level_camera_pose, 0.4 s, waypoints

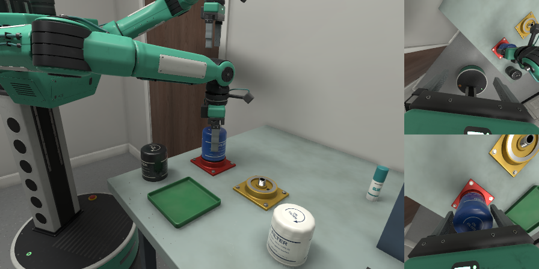R 49 312 681, 0 100 0, -4 0 -100, 89. L 40 39 892, 0 100 0, -28 0 -96, 110. Camera 396, 1 40 92, 100 -3 0
R512578420500600500496500400089 L510510473500600500472500404110

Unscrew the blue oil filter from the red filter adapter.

R512578420500600500419500442089
